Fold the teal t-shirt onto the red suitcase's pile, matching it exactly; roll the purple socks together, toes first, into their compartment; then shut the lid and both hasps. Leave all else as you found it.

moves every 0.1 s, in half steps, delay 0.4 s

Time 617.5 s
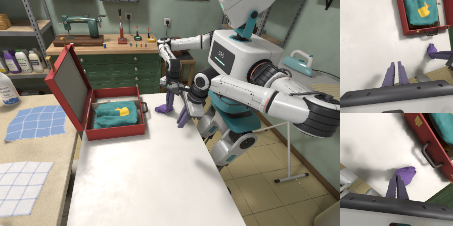C539 R512663462497600506422494562005e502599532 L522636395479596521486476596016e593566332

R483480526495520499500 L500504523
R484484528495522499500 L501506525499502498500
R485488530496522500500 L501506525499504498500
R486494531497520499500 L500506528499506498504
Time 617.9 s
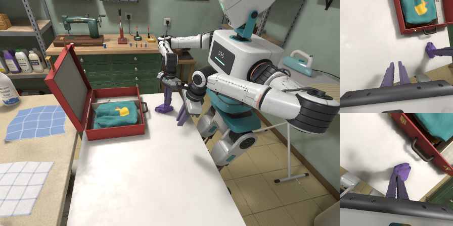C539 R509658466499600504431496572005e502597537 L522637400481596520487477596020e588565334

R486500531495520499500 L500508532500506500500e470484517
R487504530492522498500 L499510535500504500500e469484518
R488508532491524496500 L499510538497506499500
R488512535493524495500 L498512540497506499503
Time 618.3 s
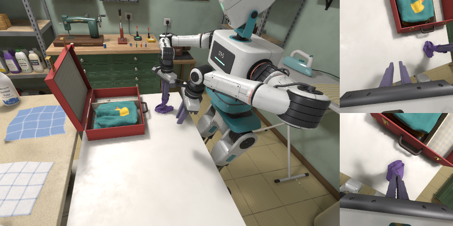C539 R505655472499600500443500582005e504595546 L522639406482596520489478597024e583563336

R488516535493522495500 L497512543499506498500
R490518535492522498500 L497512548
R491518533492524498500 L497514550500504500500
R492516530491522496500 L498514552500506500503
